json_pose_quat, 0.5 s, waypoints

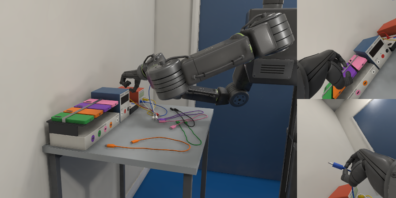R 556 -317 1034, 96 -27 -6, -20 -83 52, 0, tips 14 30 91, 16 44 92, 5 37 56, -8 35 50, -18 34 45. L 580 -17 1007, 40 -14 -91, -86 29 -42, 6, tips 14 -26 90, 15 -52 91, 5 -36 62, -8 -34 56, -18 -33 50. Base. Camera 176 1079 1255, 26 -93 -24, -96 -27 1
{"right": {"position": [0.556, -0.317, 1.034], "rotation": [0.277, 0.720, 0.100, 0.628], "gripper": 0.000, "thumb": [0.014, 0.030, 0.091], "index": [0.016, 0.044, 0.092], "middle": [0.005, 0.037, 0.056], "ring": [-0.008, 0.035, 0.050], "little": [-0.018, 0.034, 0.045]}, "left": {"position": [0.580, -0.017, 1.007], "rotation": [0.125, -0.569, 0.793, -0.176], "gripper": 0.006, "thumb": [0.014, -0.026, 0.090], "index": [0.015, -0.052, 0.091], "middle": [0.005, -0.036, 0.062], "ring": [-0.008, -0.034, 0.056], "little": [-0.018, -0.033, 0.050]}, "base": [0.000, 0.000, 0.000]}

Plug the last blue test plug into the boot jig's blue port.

{"right": {"position": [0.572, -0.326, 1.026], "rotation": [0.414, 0.716, 0.243, 0.506], "thumb": [0.015, 0.034, 0.090], "index": [0.016, 0.039, 0.089]}, "left": {"position": [0.580, -0.017, 1.008], "middle": [0.005, -0.036, 0.063], "ring": [-0.008, -0.035, 0.056], "little": [-0.017, -0.033, 0.051]}}
